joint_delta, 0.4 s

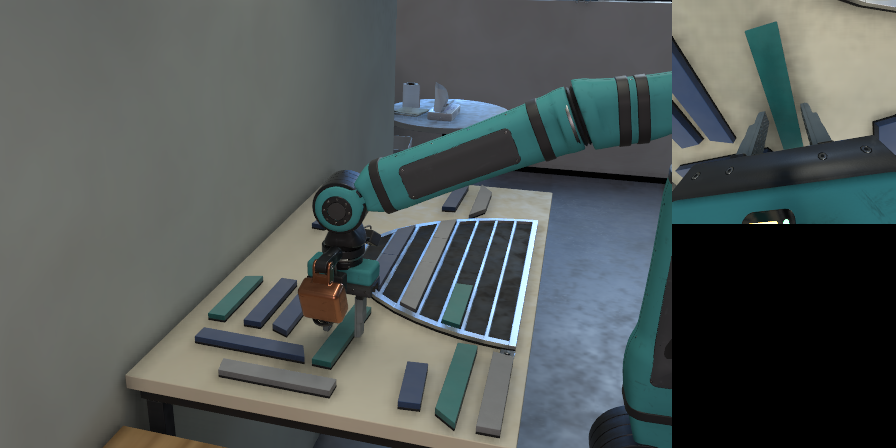R joints -12 -7 122 0 65 -82, 542 100 824, 0 0 -100, -100 -7 0, 46. Camera 70 1096 1449, 41 -84 -37, -90 -44 -1

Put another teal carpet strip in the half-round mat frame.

R499501503500495501500
